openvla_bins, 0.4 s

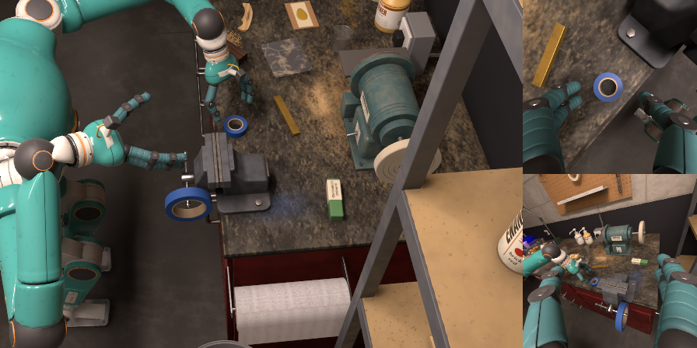R -189 -83 1168, 79 -26 56, 48 82 -30, 126, tips 0 -75 146, 12 74 147, -12 74 147. L -74 -171 1581, 20 74 64, -73 55 -41, 82, tips 0 50 146, 12 -49 147, -12 -49 146. Camera 2060, 3 -57 -82

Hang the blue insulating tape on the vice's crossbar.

128 128 128 128 128 128 255 128 128 128 128 128 128 128 128 128 133 150 156 128 128 128 167 128 128 128 128 128 128 128 128 128
